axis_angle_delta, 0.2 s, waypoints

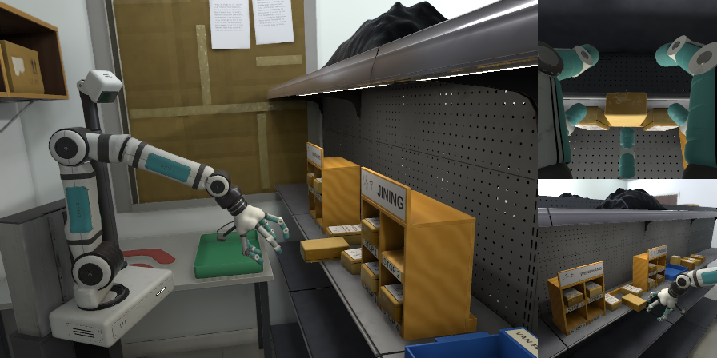R 532 200 50, 51 23 -83, 36 82 45, 96, tips 0 -56 147, 53 -18 146, 33 46 147, -33 45 146, -54 -17 147. Base. Camera 867 -784 479, -31 93 -21, 95 30 -6

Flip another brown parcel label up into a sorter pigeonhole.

position: 0.5 -0.1 -0.2; rotation: -0.26 -0.74 0.62 6.1; gripper: 9.6; thumb: 0.0 0.0 0.0; index: 0.0 0.0 0.0; middle: 0.0 0.0 0.0; ring: 0.0 0.0 0.0; little: 0.0 0.0 0.0
